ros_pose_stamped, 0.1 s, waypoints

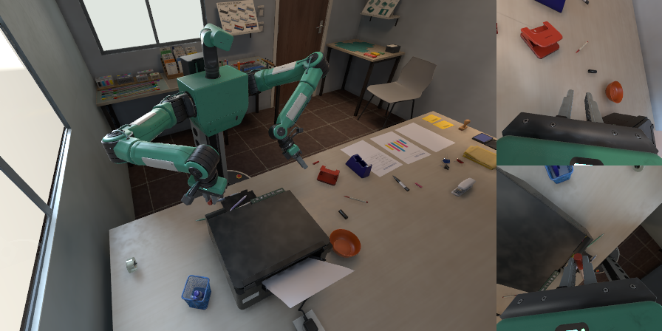R 634 -375 323, -17 8 -98, -80 -59 9, 14. L 623 124 193, 61 31 -73, 77 -43 47, 23. Base. Camera 1121 -571 927, -60 44 -67, 61 80 -2
right_pose: {position: {x: 0.6344, y: -0.3754, z: 0.3230}, orientation: {x: 0.887, y: -0.452, z: -0.096, w: 0.004}}
right_gripper: {position: 0.0141}
left_pose: {position: {x: 0.6233, y: 0.1245, z: 0.1932}, orientation: {x: 0.763, y: 0.531, z: 0.366, w: 0.052}}
left_gripper: {position: 0.0230}
base: {forward: 0.0000, left: 0.0000, turn_left: 0.000}

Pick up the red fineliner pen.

right_pose: {position: {x: 0.6672, y: -0.4296, z: 0.3018}, orientation: {x: 0.935, y: -0.353, z: -0.002, w: 0.036}}
right_gripper: {position: 0.0005}
left_pose: {position: {x: 0.6642, y: 0.1592, z: 0.1676}, orientation: {x: 0.808, y: 0.481, z: 0.339, w: 0.023}}
base: {forward: 0.0001, left: 0.0001, turn_left: 0.001}
